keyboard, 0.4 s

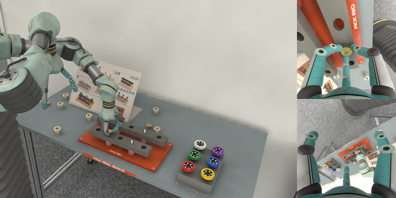R -307 525 875, 0 100 0, 2 0 100, 142, tips 0 -82 147, 71 41 147, -71 41 147. L -139 878 1128, 0 100 0, -20 0 -98, 24, tips 0 20 146, 16 -11 146, -17 -11 146. Base. Camera 971, 3 52 86, 100 -6 0

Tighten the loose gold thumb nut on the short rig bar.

L> e49 x13 thumb 0 11 5 index 13 -9 7 middle -14 -9 8
